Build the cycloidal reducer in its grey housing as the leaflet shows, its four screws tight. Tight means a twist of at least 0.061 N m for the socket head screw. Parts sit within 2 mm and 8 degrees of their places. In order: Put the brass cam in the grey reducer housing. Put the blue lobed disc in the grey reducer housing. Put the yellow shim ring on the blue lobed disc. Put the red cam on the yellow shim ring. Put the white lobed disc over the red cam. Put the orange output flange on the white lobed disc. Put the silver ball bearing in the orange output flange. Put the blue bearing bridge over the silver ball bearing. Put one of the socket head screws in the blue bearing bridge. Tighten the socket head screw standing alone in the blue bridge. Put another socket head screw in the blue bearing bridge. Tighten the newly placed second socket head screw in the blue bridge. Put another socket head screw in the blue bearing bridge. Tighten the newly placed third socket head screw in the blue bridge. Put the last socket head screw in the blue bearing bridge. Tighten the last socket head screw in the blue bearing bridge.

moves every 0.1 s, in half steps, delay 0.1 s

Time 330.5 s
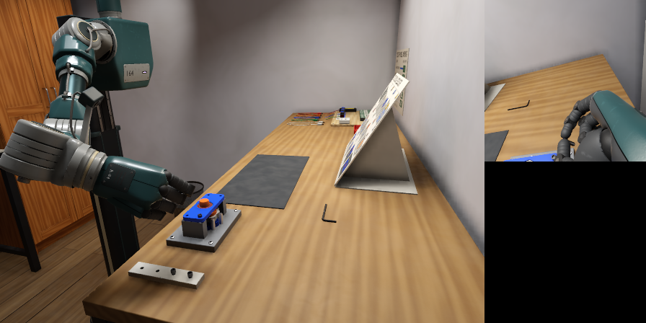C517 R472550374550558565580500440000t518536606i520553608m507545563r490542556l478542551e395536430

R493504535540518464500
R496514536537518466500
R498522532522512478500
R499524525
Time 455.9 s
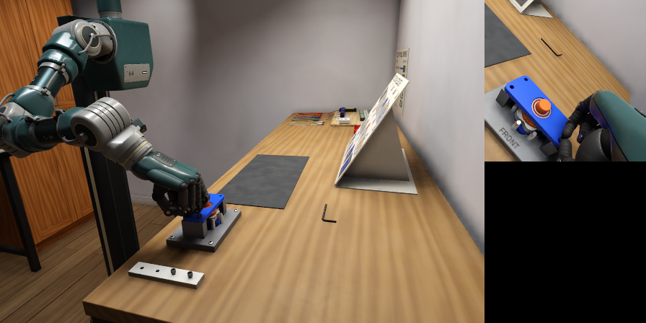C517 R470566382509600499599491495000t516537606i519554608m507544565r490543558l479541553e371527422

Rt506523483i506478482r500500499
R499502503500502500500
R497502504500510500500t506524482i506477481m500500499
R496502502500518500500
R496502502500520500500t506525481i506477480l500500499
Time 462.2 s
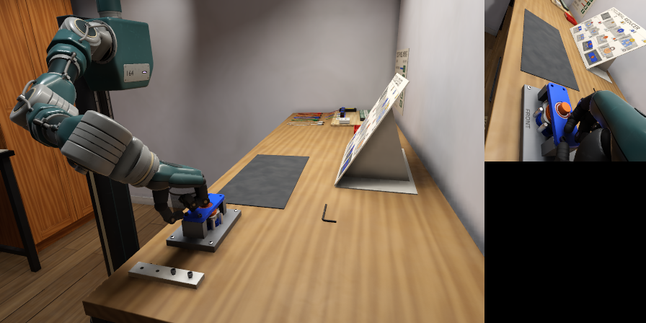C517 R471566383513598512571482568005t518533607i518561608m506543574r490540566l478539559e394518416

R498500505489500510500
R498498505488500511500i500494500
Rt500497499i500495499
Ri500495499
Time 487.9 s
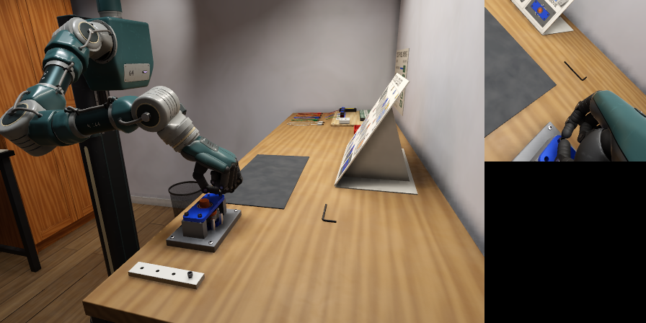C517 R485565403500600503600500499000t518536606i519554608m507545564r490542557l479542552e382525420

R499500503499438498500t500497500i500502500
R499506503499442498500t500496500i500503500
R500504504500464500500t500498500i499506500m500499504r500498503l500499501
R500500504t500500501
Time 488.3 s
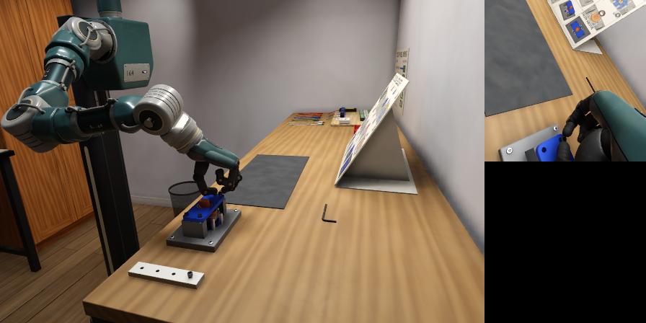C517 R485565403500600500592500539003t518533606i519557608m507545564r490542557l479542552e387523419

R500500504t500501500m500499505r500498503l500499502
R499498503m499500505r500499503l501498503
Rm499500505l501499505
Rm500500502r500500502
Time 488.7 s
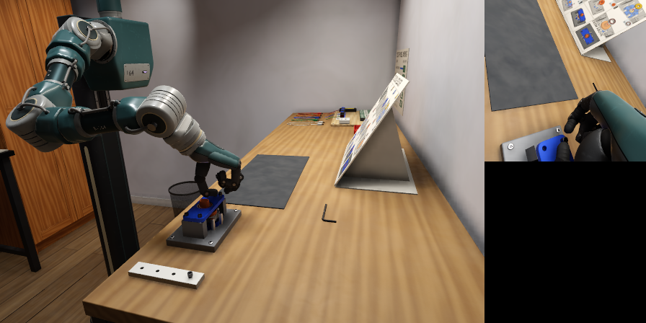C517 R485566404500600500590500544005t518533606i518562608m507544570r490540561l479540554e389523419

Rm500500502r500500502l500500503
Rr500500502
R500500500r500500502l500500502
Rm500500501
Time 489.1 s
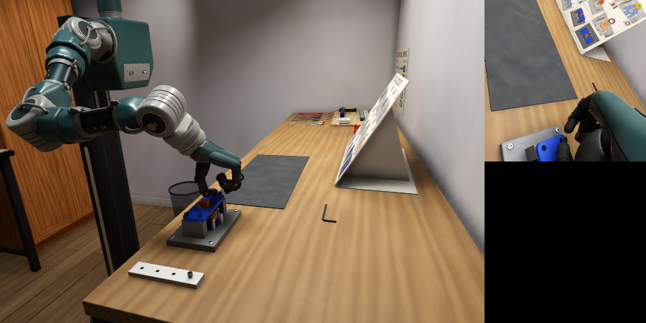C517 R485566404500600500590500543005t518533606i518562608m506543573r490540564l479539559e389523419

Rr500501501
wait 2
Rt500505500i501494499
hold
Ri501495500
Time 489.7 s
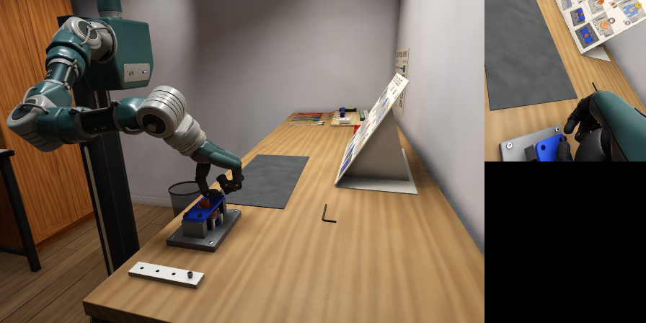C517 R485566403500600500590500543001t517535606i518559608m506543574r490540566l479539560e389523419

Rt500497500i500495500
Ri500495500
Rt500500499i500499499l500500499
Rt501504498i501498497m500500497r500500497l500500497
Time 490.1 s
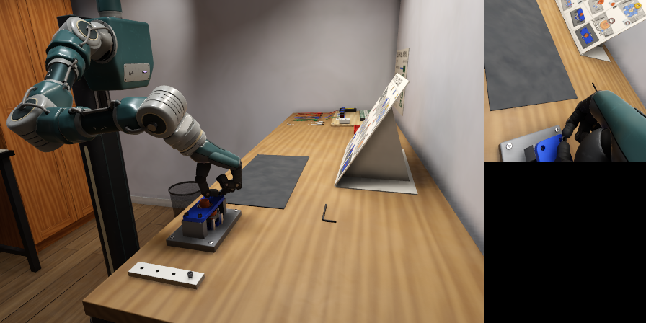C517 R485566404500600500590500543000t517533606i519554608m506543574r490540566l479539560e389523419

Ri501498497l501500497
Rt501504498i501496498m500500497r500500497l501501497
Rt500504499m500500497r500500497l501501498
Rt500503499m500500497l500500498
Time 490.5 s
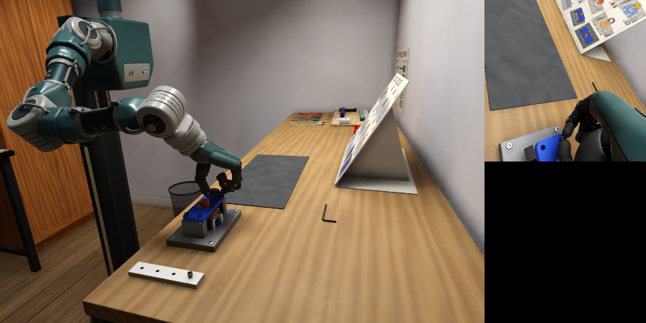C517 R485566403500600500590500543000t518536605i519554607m506543571r490540562l479540556e389523419

Rm500500497r500500497l500500498
Rm500500497l500500498
Rm500500497r500501497l500501498
hold
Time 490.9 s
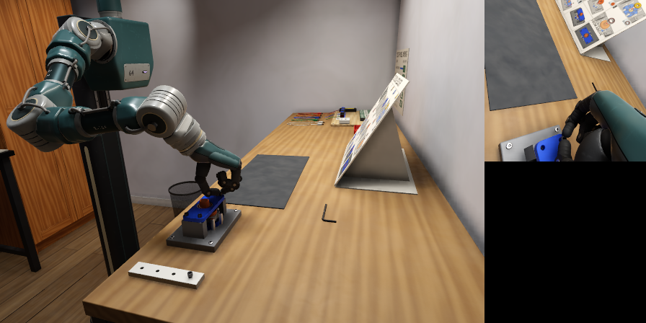C517 R485566403500600500590500543000t518536605i519554607m506544567r490540559l479540554e389523419

Rm500500497r500501498l500501498
hold
hold
Rm500502499r499501499l500501499
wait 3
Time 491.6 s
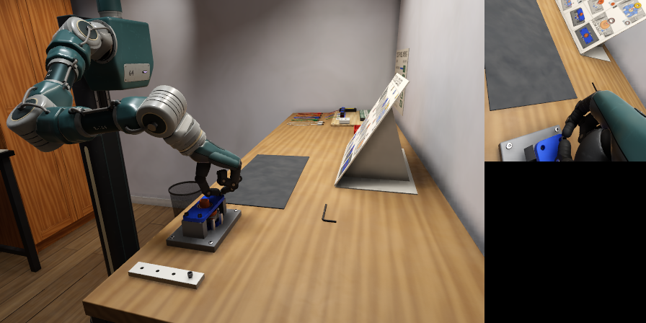C517 R485566403500600500590500543000t518536605i519554607m506545563r490542556l478542551e389523419

hold
Ri500499499m500500501r500500501l500500501
Rt500498500i500504500m500500502r500499502
Rt499498500i501505500m500500503r500499503l500499502
R499498503499500498500t497498500i504503500l501499502
Rt494500500i506500500m500499502r500500502
Rt493501500i506497500m500499502l501500501
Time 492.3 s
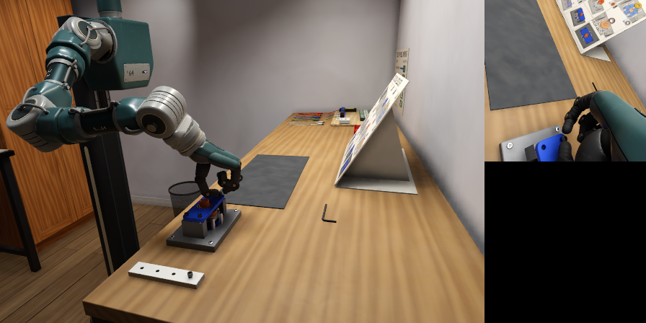C517 R485566403500600500590500543003t515534605i522559607m506545566r490541559l478541553e389523419

Rt495502500r500500501l500500501
Rt499503499i500495499r500500501l500500501
Rt504506499i497493498m500500501r500500501
Rt505507499i495492498r500500501
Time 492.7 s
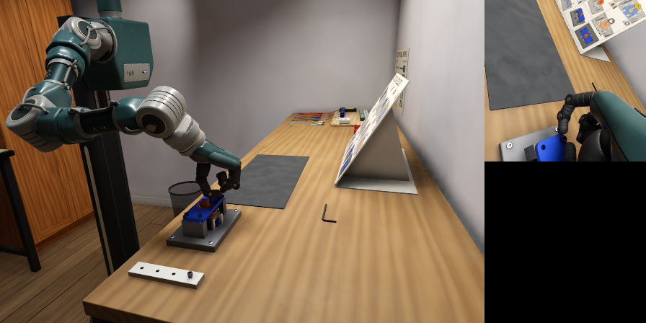C517 R485566403500600500590500543000t510537605i526554607m506544567r490541560l478541554e388523419

Rt505504499l501500501
Ri497495497m500500501r500500501
Rt505504498
Rt505505497i497495496
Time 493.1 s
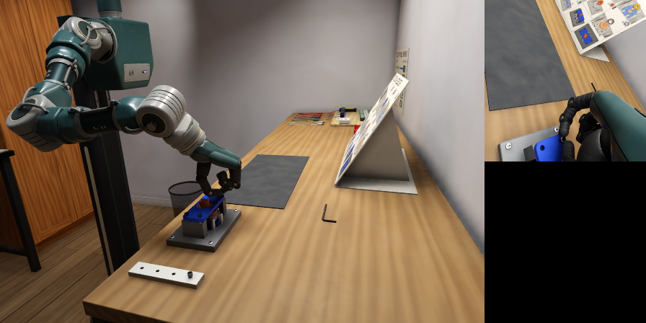C517 R485566403500600500590500543000t512537606i524553608m506544568r490541562l479541555e389523419

Rt506505497
Rt506505497
Rt505505497i499495497
hold
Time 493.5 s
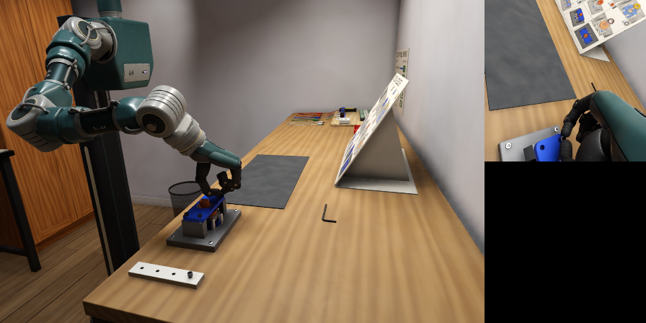C517 R485566403500600500590500543000t516536606i520554608m506544569r490541562l479541555e389523419

Rt504506497
Rt503499500i499501500
Rt503498499i499504499
Rt502497499i499505499
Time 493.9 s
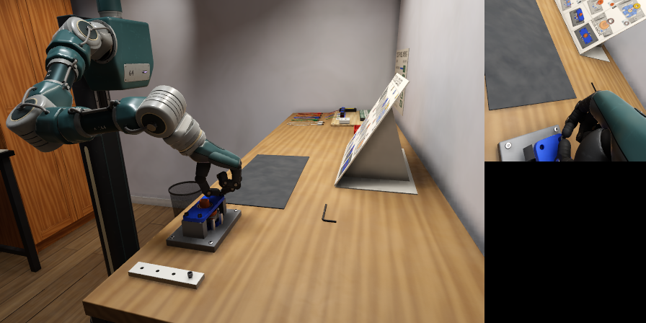C517 R485566403500600500590500543000t518536605i519555608m506544569r490541562l479541555e389523419

Rt498498500i501503500
Rt494500500i505501500
Rt491501500i507498500
Rt492502500i507497500
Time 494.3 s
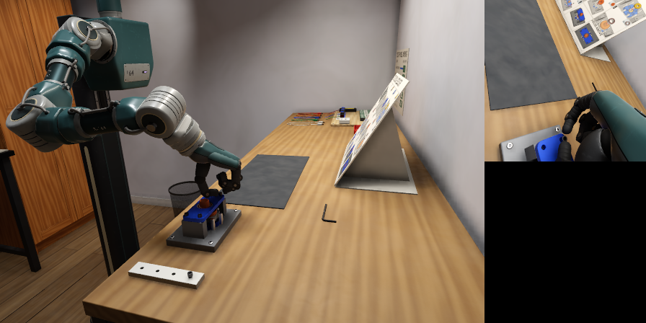C517 R485566403500600500590500543003t515534605i522559607m506544569r490541562l479541555e388523419

Rt497502500i503496499
Rt502505500i498494499
Rt505507499i496492498
Rt505505499i496494498
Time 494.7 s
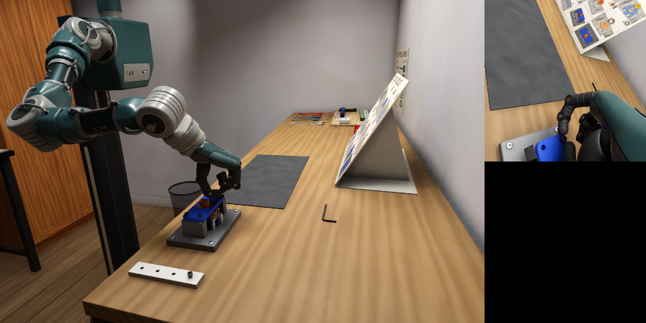C517 R485566403500600500590500543000t511538605i525553607m506544569r490541562l479541555e388523419

hold
Rt505504498
Ri497495497
Rt506505497
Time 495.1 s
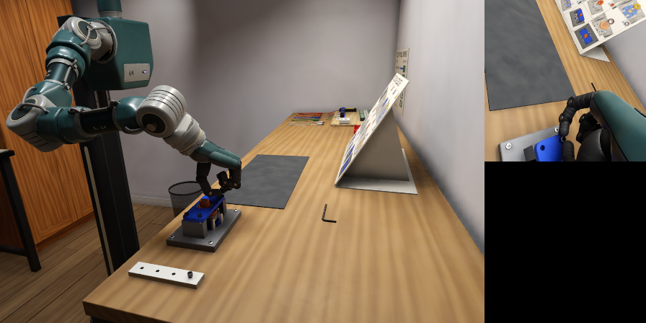C517 R485566403500600500590500543000t513537606i524553608m506544569r490541562l479541555e389523419

Ri497495497
Rt505505497
Rt505506497i498495497
hold
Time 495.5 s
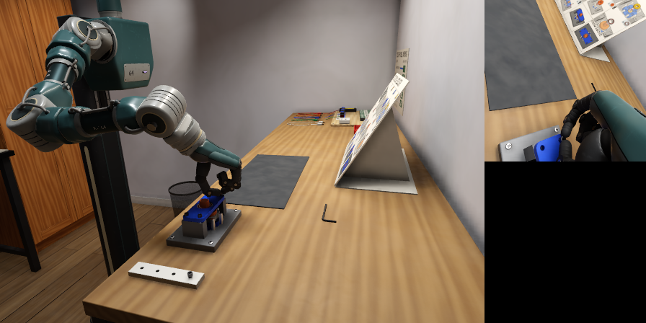C517 R485566403500600500590500543000t516536606i520554608m506544569r490541562l479541555e389523419

Rt502500499i499500499
Rt502499499i500503500
Rt502497499i500505500
Rt500498500i500504500
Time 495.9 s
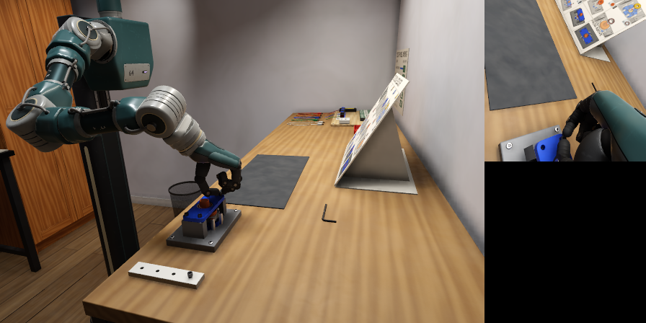C517 R485566403500600500590500543000t519535605i519556608m507544569r490541562l479541555e389523419

Rt495499500i503502500
Rt492500500i507499500
Rt491501500i507497500
Rt495502500i504496499
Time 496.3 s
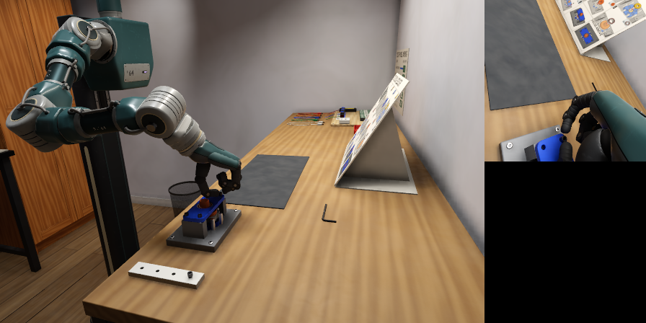C517 R485566403500600500590500543002t513534605i524558608m506544569r490541562l479541555e388523419

Rt500504500i500495499
Rt504507499i497493498
Rt505507498i496493497
Rt504504499
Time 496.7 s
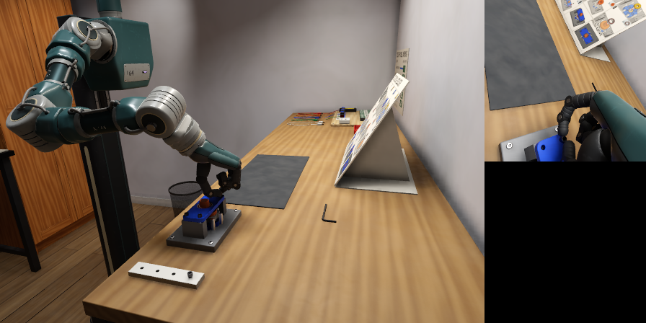C517 R485566403500600500590500543000t512538605i525552607m506544569r490541562l479541555e388523419

Rt505504498
Ri496495497
Rt505504497
Rt505505497i496495497
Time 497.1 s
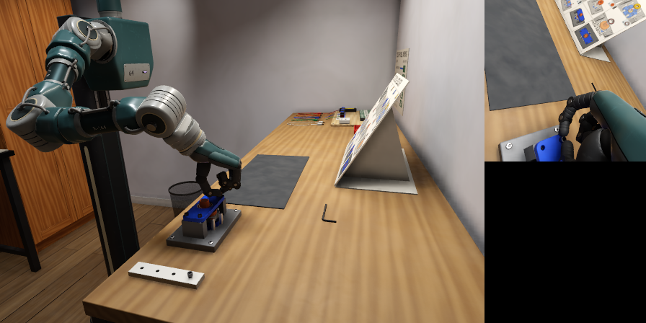C517 R485566403500600500590500543000t514537606i523553608m506544569r490541562l479541555e389523419

Rt505505497i498495497
Rt504506497
Rt504506497i500495497
hold
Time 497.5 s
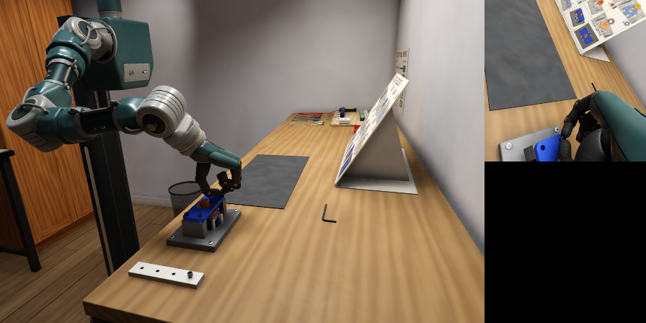C517 R485566403500600500590500543000t517536606i520554608m506544569r490541562l479541555e389523419

Rt502499499i498502499
Rt502498499i499505500
Rt501497499i499505500
Rt497498500i502503500
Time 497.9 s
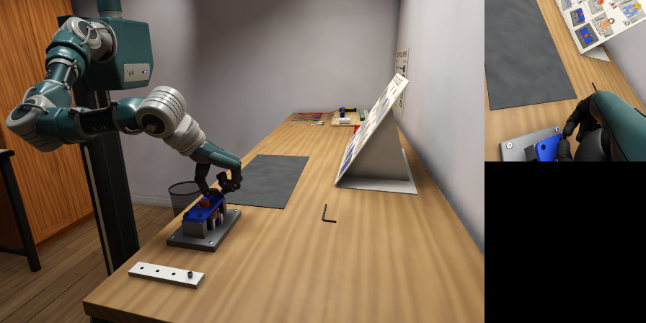C517 R485566403500600500590500543001t519535605i519557607m506544569r490541562l479541555e389523419

Rt494500500i506500500
Rt492501501i508497500
Rt493502500
Rt497503500i501495499
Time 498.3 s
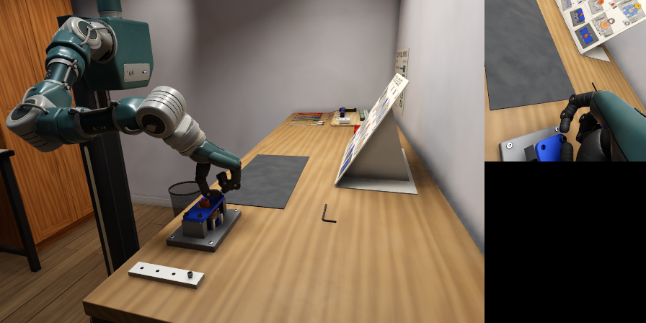C517 R485566403500600500590500543002t512534605i526557608m506544569r490541562l479541555e388523419

Rt502505499i497494498
Rt505507498i496492497
Rt505505499
Ri497495498
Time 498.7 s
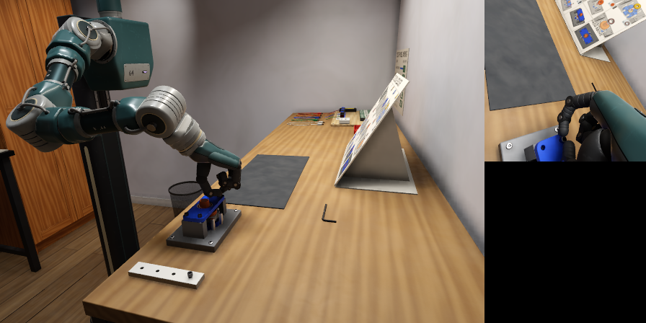C517 R485566403500600500590500543000t512538606i525552607m506544569r490541562l479541555e389523419

Rt505504498
Ri496496497
Rt506505497
Rt506505497i497495497
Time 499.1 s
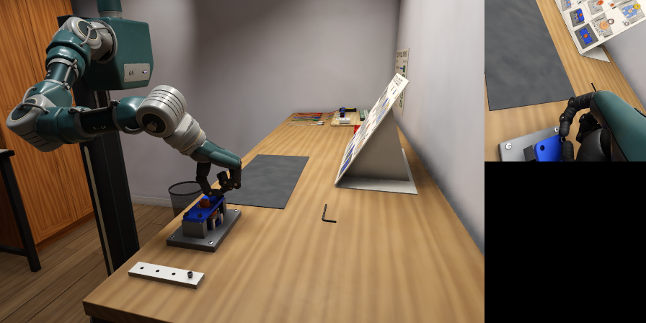C517 R485566403500600500590500543000t514537606i523553608m506544569r490541562l479541555e389523419

Ri498495497
Rt504506497
Rt504506497
Rt502499499i499501499
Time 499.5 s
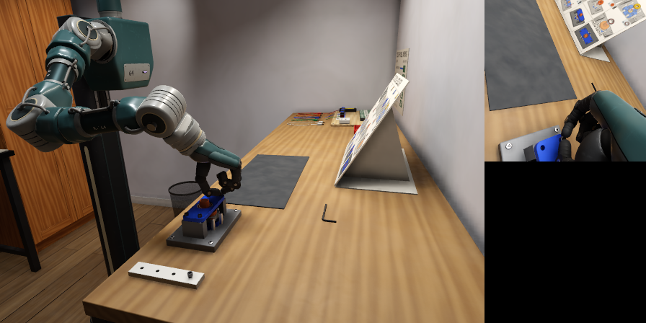C517 R485566403500600500590500543000t517536606i520554608m506544569r490541562l479541555e389523419

Rt503498499i499504500
Rt502497499i499505500
Rt499498500i501504500
Rt495499500i504501500
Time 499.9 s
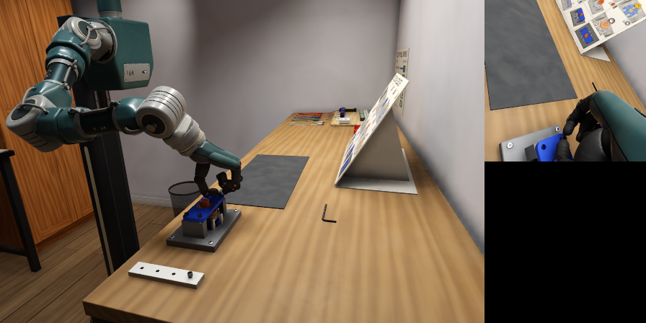C517 R485566403500600500590500543003t520534605i519558608m506544569r490541562l479541555e388523419

R499498503t492501500i507498500
Rt492502500i507497500
Rt495502500i503496499
Rt500504499i499494498
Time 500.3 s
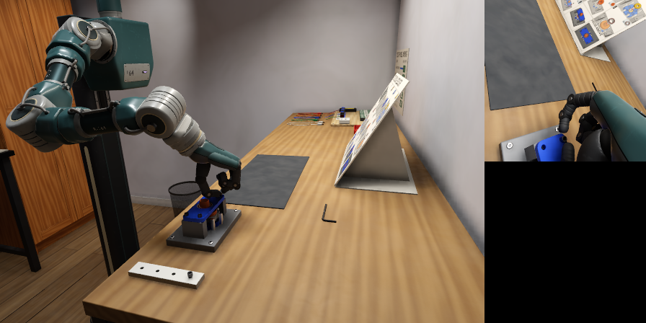C517 R485566403500600500590500543001t511535605i527557608m506544569r490541562l479541555e388523419

Rt504507499i496493498
Rt505507499i496493498
Rt505504499i497495498
Ri497495497
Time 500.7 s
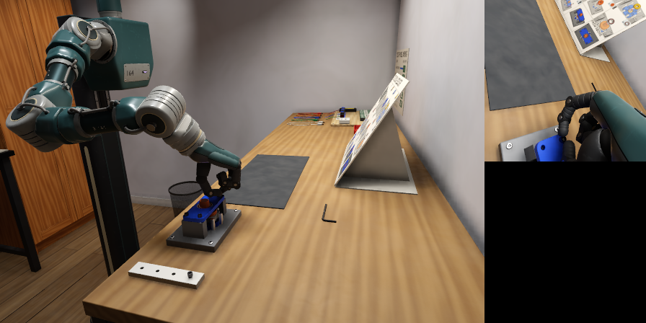C517 R485566403500600500590500543000t511538606i525552608m506544569r490541562l479541555e388523419

Rt505504498
Rt505505497i496495496
Rt505505497i496495497
Rt505505497i497495497
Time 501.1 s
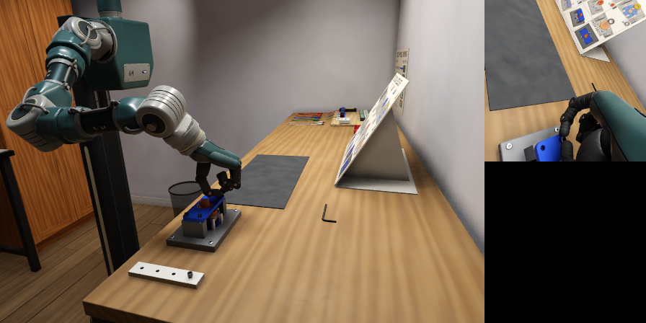C517 R485566403500600500590500543000t515537606i522554608m506544569r490541562l479541555e389523419

Rt505506497i499495497
hold
hold
Rt502499499i500502499
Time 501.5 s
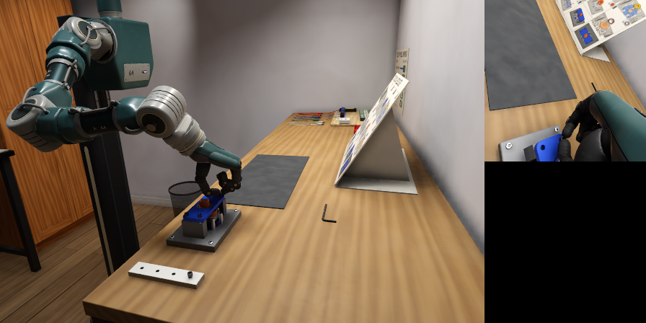C517 R485566403500600500590500543000t518536606i519554608m506544569r490541562l479541555e389523419

Rt502497499i500505499
Rt500497499
Rt496498500i502503500
Rt493500500i506499500
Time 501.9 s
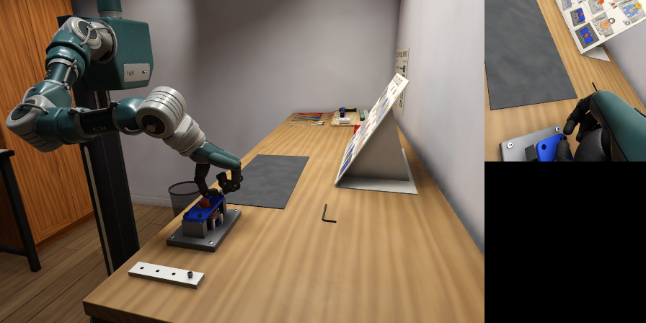C517 R485566403500600500590500543003t519534605i519559607m506544569r490541562l479541555e388523419

Rt492501500i508497500
Rt494502500i505496500
Rt498504500i500495499
Rt503506499i497494498
